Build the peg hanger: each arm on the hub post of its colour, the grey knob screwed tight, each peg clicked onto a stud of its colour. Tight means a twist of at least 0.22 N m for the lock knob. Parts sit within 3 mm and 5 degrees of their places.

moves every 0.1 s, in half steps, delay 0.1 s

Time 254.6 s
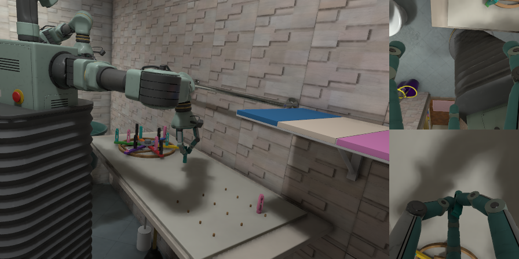C514 R501581478517599499402516486006t500493644i513506645m489505646e481519409 L373530558500600500593500464142t500582647i571459647m429459647e316491593

R493498539499478502500
R488500573499460502500
R484500598497448503500
R481500620499436502500
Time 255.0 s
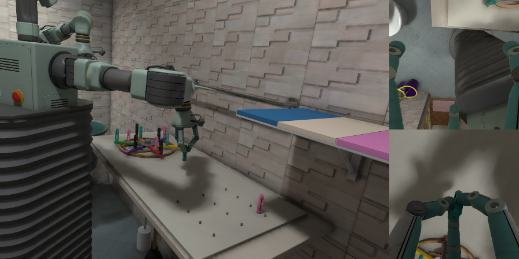C514 R500581484516599500405515473006t500493644i513506645m489505646e484519413 L373530558500600500593500464142t500582647i571459647m429459647e316491593

R479500630499430502500
R478500635500426500500
R477502637500426500500
R477500637500424500500
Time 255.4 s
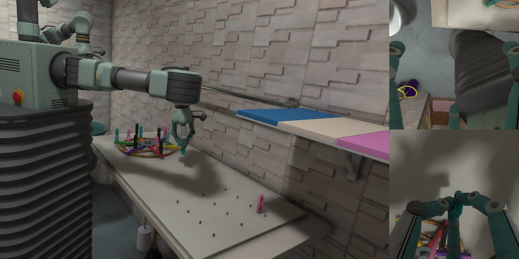C514 R497582508514599505425514435006t500493644i513506645m489505646e496519435 L373530559500600500593500464142t500582647i571459647m429459647e316491593

R477500637500424500500t500511494i475490484
R479500638501424498500
R479502638501426496500
R479502637503426495500e514504628
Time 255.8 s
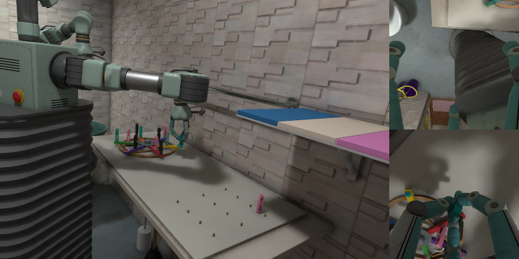C514 R494582530511599510458514410006t500493645i513506645m489505646e501521455 L373530559500600500593500464142t500582647i571459647m429459647e316491593

R478502633503428495500
R479500620503434495500
R483504601503444495500
R487514569503462495500
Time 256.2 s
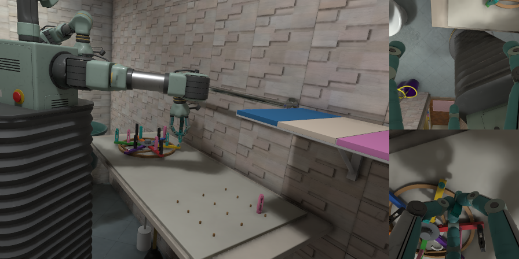C514 R491583551508599514494515401006t500493645i513506645m489505646e502521473 L373530559500600500593500464142t500582647i571459647m429459647e316491593

R491522541503478497500
R494520518501490498500m525490483
hold
hold
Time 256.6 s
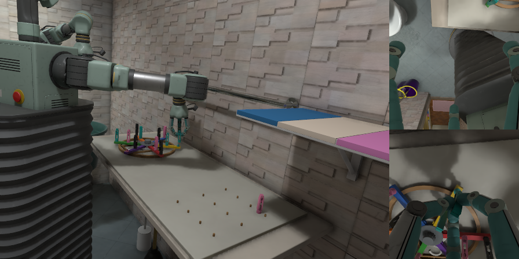C514 R490587556508598516504516401006t500493645i513506645m489505645e501522478 L373530558500600500593500464142t500582647i571459647m429459647e316491593

R498498499
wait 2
R498498500500494508500
R497500503498488517500
R497504503
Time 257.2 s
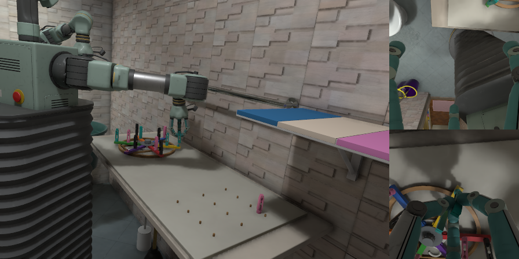C514 R490587556508598516504516401006t500493645i513506645m489505645e501522478 L373530559500600500593500464142t500582647i571459647m429459647e316491593

R496506501
R496510499
R498510499
R498514499t501511494i475490483m526490483
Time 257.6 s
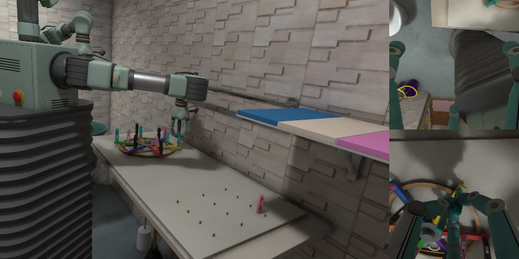C514 R490589556500599515508515401006t500493645i513506645m489505645e501523478 L373530559500600500593500464142t500582647i571459647m429459647e316491593

R498516499500500500500
R498524499
R498532499
R500534498
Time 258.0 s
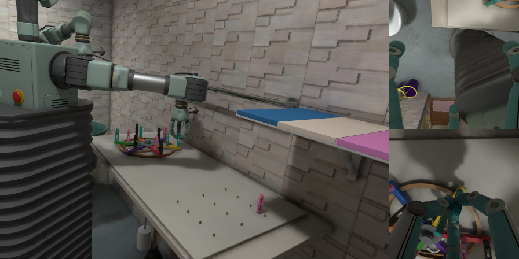C514 R490590557500599516508516402006t500493645i513505645m489504645e501524478 L373530558500600500593500464142t500582647i571459647m429459647e316491593

hold
Rt500516490i479491487m523490485
hold
hold
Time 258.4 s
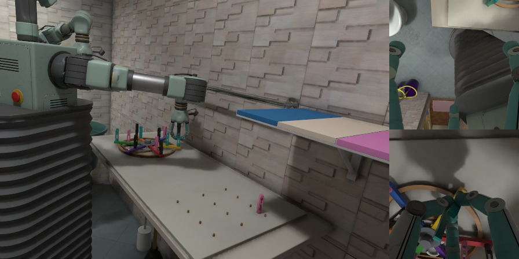C514 R490592557500599516508516402006t500491645i513504643m489502644e501525479 L373530558500600500593500464142t500582647i571459647m429459647e316491593

R500518492
R499518488
R501518487
hold
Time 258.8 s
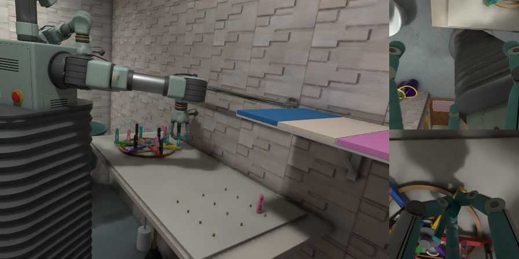C514 R490592556500599516508516402006t500492645i513503643m489502644e501525478 L373530558500600500593500464142t500582647i571459647m429459647e316491593

hold
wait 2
R499516494t500508496i489495495m512495494
R499514494t500500501i499500500m501500500
R499512494t500499500i501501500m499501500
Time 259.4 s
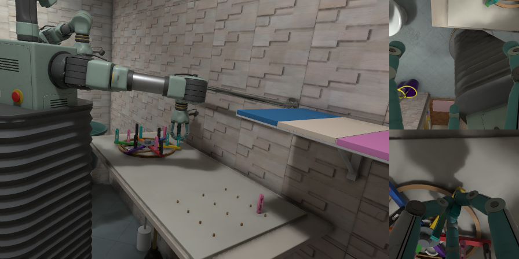C514 R490592556500599516508516402007t500491645i513504644m489502644e501525478 L373530558500600500593500464142t500582647i571459647m429459647e316491593

R499508494t500498499i502502500m498502500
R499486496t500497499i502503500m497503500
R499462494t500489500i507506501m494507501
R502432489498500500500t500488501i508508502m492509502
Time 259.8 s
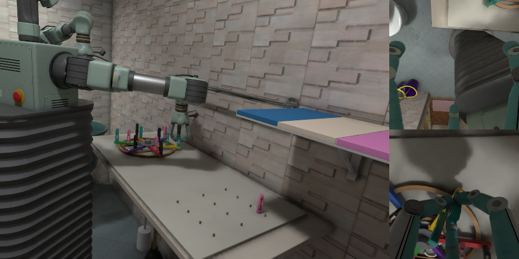C514 R490593556500599515508515401013t500488645i516505644m485503644e501525477 L373530559500600500593500464142t500582647i571459647m429459647e316491593

R507416478498500499500i505506502m494507502
R523424451493500497500i501503502m497504501
R538446425489500496500
R554474399485500495500
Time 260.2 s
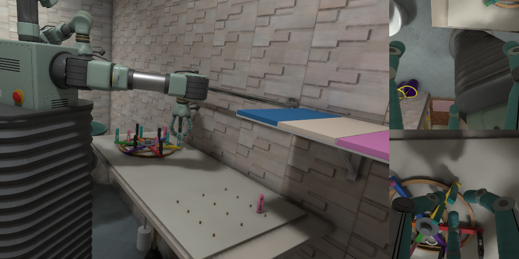C514 R492583553500599514508514401031t500477646i522512646m479511646e502521475 L373530559500600500593500464142t500582647i571459647m429459647e316491593

R563490384483500496500t500499500m500501500
R567500375482500494500
R569502373482502494500
R569502373482502494500
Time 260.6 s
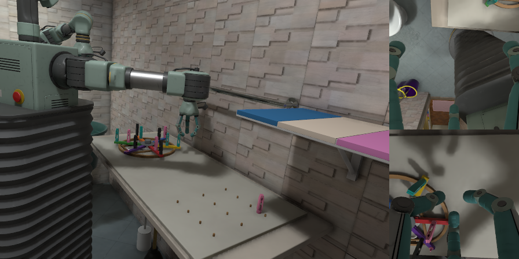C514 R503580533503600504508504400032t500476646i521512647m479512646e502519458 L373530558500600500593500464142t500582647i571459647m429459647e316491593

R569502373480502494500
R569502373480500494500
R569504373480500494500
R569504373482500494500
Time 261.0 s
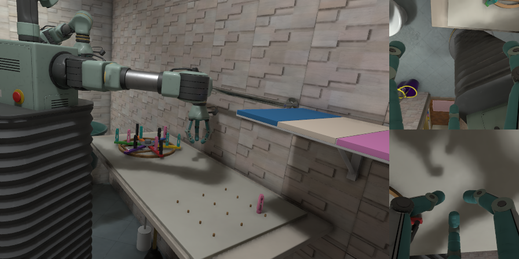C514 R514581513506600494508494400032t500476646i521512647m479512646e499519445 L373530559500600500593500464142t500582647i571459647m429459647e316491593

R569504373482500494500
R569504373482500492500e479508439
R569504373482502492500e477508446
R568504371480502492500e478508450
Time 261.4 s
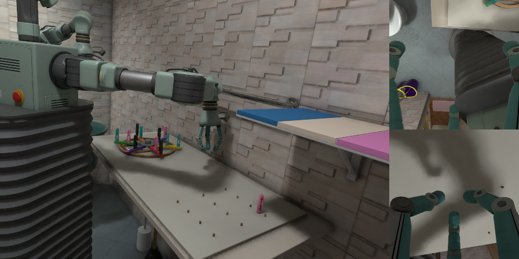C514 R525582495509599486507485401032t500476646i521512647m479512646e497519436 L373530558500600500593500464142t500582647i571459647m429459647e316491593

R568502371480502494500e479502456
R569502373480500494500e481500461
R569502373482500494500e482498465
R569504373482500494500e482500469
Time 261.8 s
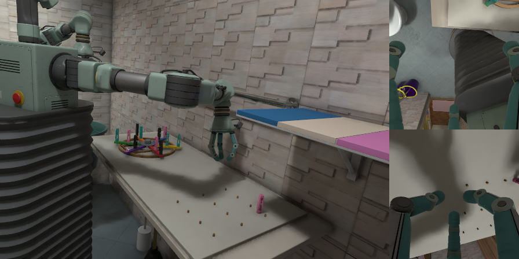C514 R537583472512596474506474404032t500476646i521512647m479512646e492520427 L373530558500600500593500464142t500582647i571459647m429459647e316491593

R569504373482500492500e486500475
R569504373482500492500e492500481
R567504373482500492500e492500485
R564502378482502494500
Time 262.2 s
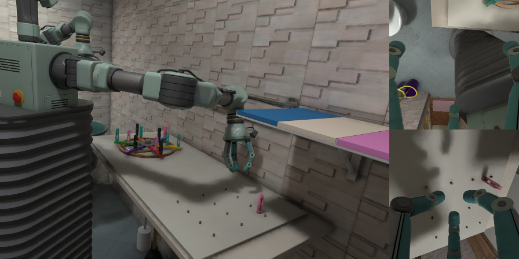C514 R549584452515593465505464407032t500476646i521512647m479512646e490520422 L373530558500600500593500464142t500582647i571459647m429459647e316491593

R560502387484500493500
R548502406486500495500
R536504428
R522506456500500500500
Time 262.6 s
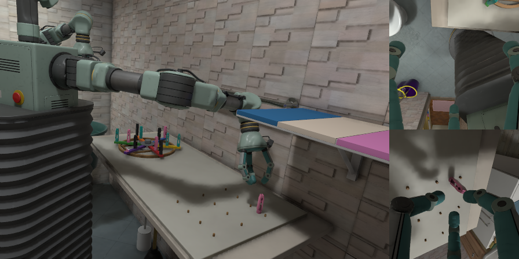C514 R559585434517589458503456410032t500476646i521512647m479512646e490520421 L373530558500600500593500464142t500582647i571459647m429459647e316491593

R511508477505500503500
R504506491507500503500
hold
R498498499
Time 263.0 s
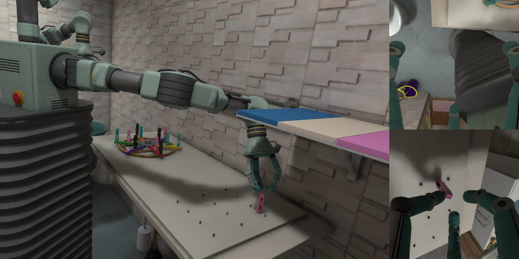C514 R561587430516590459504458410032t500476646i521512647m479512646e490520422 L373530559500600500593500464142t500582647i571459647m429459647e316491593

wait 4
R496496499
hold
hold
hold
R496508499500498500500
